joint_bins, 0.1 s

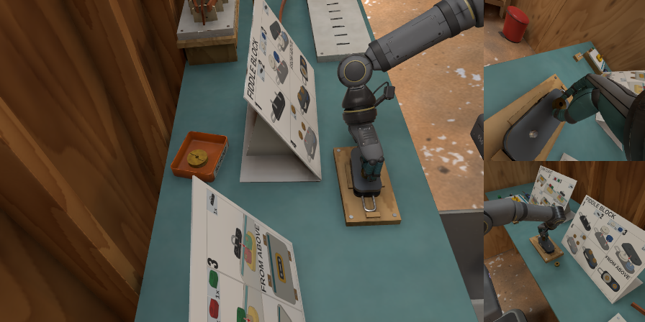R joints 12 34 17 84 29 70 -107, 495 111 64, 0 0 -100, -15 99 0, 11, tips 13 23 104, 13 56 105, 6 36 55. Torso joints 463. Base. Camera 677 622 724, 10 -65 -76, -99 -2 -12

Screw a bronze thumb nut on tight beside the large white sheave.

123 113 124 150 137 96 159 0 128 128 128 128 128 128 128 128 127 128 128 128 128
